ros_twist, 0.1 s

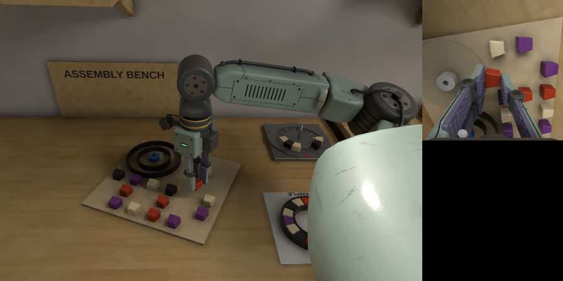R 586 260 62, 0 0 -100, -85 52 0, 21. Base. Camera 44 261 543, 82 -5 -57, -4 -100 3

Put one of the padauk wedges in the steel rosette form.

twist: {linear: {x: 0.107, y: -0.195, z: 0.022}, angular: {x: 0.02, y: -0.01, z: -1.58}}
gripper: {position: 0.017}
cmd_vel: {linear: {x: 0.000, y: 0.000}, angular: {z: 0.00}}
